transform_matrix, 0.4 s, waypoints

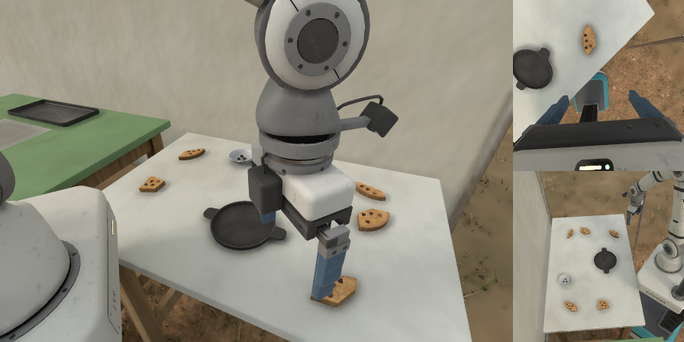R 392 -139 220, 0 0 -100, 0 -100 0, 110. Base. Camera 270 -317 469, 34 76 -56, 90 -43 -3
matrix: 1.000 0.000 0.000 0.392 0.000 -1.000 0.000 -0.139 0.000 0.000 -1.000 0.220; gripper: 0.110
base: 0.000 0.000 0.000

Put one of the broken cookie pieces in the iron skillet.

matrix: 0.999 0.051 0.005 0.428 0.051 -0.999 -0.004 -0.130 0.005 0.005 -1.000 0.182; gripper: 0.070
base: -0.001 0.000 0.000
